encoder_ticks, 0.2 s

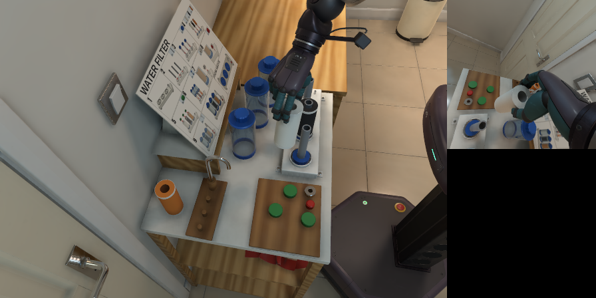R joints 17 20 5 111 55 53 -114, 482 41 302, 6 10 -99, 43 90 11, 46, tips 16 16 124, 24 77 125, 6 77 125, -10 42 56, -22 42 51. Torso joints 799. Base. Camera 484 546 868, 19 -54 -82, -98 -20 -9
2247,2274,2105,3310,2668,2647,755,46,16,16,124,24,77,125,6,77,125,-10,42,56,-22,42,51,799,0,0,2048

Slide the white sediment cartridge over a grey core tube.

2323,2215,2072,3348,2650,2745,708,31,18,38,119,23,65,124,6,67,123,-10,42,57,-21,42,51,799,0,0,2048
